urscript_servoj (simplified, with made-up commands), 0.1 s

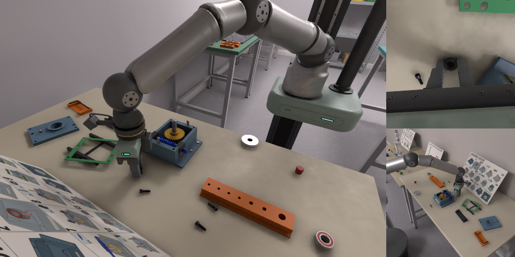R joints 33 65 10 52 -10 64 36, 653 -334 14, 0 0 -100, -87 -49 0, 23. Torso joints 510. Base. Camera 918 -42 421, -73 -36 -59, -47 88 4
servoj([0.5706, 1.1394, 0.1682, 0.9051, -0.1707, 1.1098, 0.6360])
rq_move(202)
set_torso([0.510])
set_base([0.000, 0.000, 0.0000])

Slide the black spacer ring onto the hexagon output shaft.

servoj([0.5708, 1.1313, 0.1682, 0.9067, -0.1695, 1.1158, 0.6355])
rq_move(255)
set_base([0.000, 0.000, -0.0001])
